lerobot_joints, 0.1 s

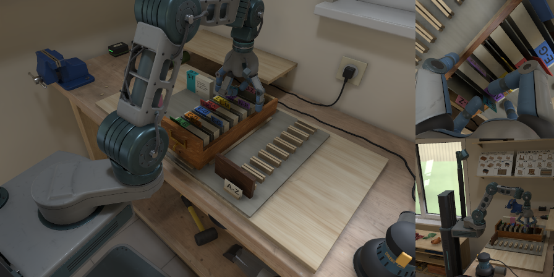R joints 44 -40 21 88 -1 71 -85, 590 -143 117, 0 0 -100, 15 99 0, 143, tips 0 -81 157, 21 0 124, 0 81 158, -21 0 124. Torso joints 576. Base. Camera -105 -494 604, 63 42 -65, 57 -82 2
{"j1.pos": 43.7, "j2.pos": -39.6, "j3.pos": 21.4, "j4.pos": 87.6, "j5.pos": -0.7, "j6.pos": 71.1, "j7.pos": -85.1, "grip.pos": 89, "thumb_x.pos": 0.0, "thumb_y.pos": -81.4, "thumb_z.pos": 157.4, "index_x.pos": 20.8, "index_y.pos": 0.0, "index_z.pos": 124.2, "middle_x.pos": 0.0, "middle_y.pos": 80.7, "middle_z.pos": 157.8, "ring_x.pos": -20.8, "ring_y.pos": 0.0, "ring_z.pos": 124.0, "t1.pos": 575.7, "forward.pos": 0.0, "left.pos": 0.0, "turn_left.pos": 0.0}

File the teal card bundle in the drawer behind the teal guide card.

{"j1.pos": 41.8, "j2.pos": -38.6, "j3.pos": 20.7, "j4.pos": 84.5, "j5.pos": -0.8, "j6.pos": 74.9, "j7.pos": -84.0, "grip.pos": 89, "thumb_x.pos": 0.0, "thumb_y.pos": -81.5, "thumb_z.pos": 157.5, "index_x.pos": 20.8, "index_y.pos": 0.0, "index_z.pos": 124.8, "middle_x.pos": 0.0, "middle_y.pos": 81.3, "middle_z.pos": 158.5, "ring_x.pos": -20.8, "ring_y.pos": 0.0, "ring_z.pos": 124.8, "t1.pos": 575.7, "forward.pos": 0.0, "left.pos": 0.0, "turn_left.pos": 0.0}
